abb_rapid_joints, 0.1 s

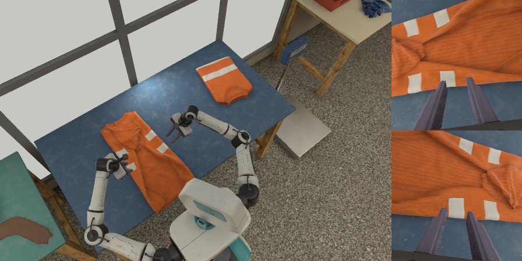R joints 80 38 -60 79 -89 86 -55, 587 -151 146, 18 44 -88, 98 2 21, 36. L joints 90 38 -71 81 -82 87 -46, 563 137 166, 13 -38 -92, -99 -2 -14, 36. Torso joints 278. Base. Camera -130 248 1684, 38 -31 -87, -59 -80 3
T_ROB_R: MoveAbsJ [80.1,37.8,-60.3,79.0,-88.6,86.3,-54.9], vmax, fine, tool0;
T_ROB_R: g_MoveTo 36.0;
T_ROB_L: MoveAbsJ [89.8,37.6,-71.1,81.2,-82.4,87.3,-46.0], vmax, fine, tool0;
T_ROB_L: g_MoveTo 36.3;
Set_torso [277.8];
Set_base [0.0,0.0,0.0];

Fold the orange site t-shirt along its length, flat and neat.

T_ROB_R: MoveAbsJ [80.0,37.5,-60.4,78.3,-88.7,86.3,-55.2], vmax, fine, tool0;
T_ROB_L: MoveAbsJ [89.7,37.3,-71.2,80.5,-82.4,87.3,-46.3], vmax, fine, tool0;
Set_base [-35.0,0.0,0.0];
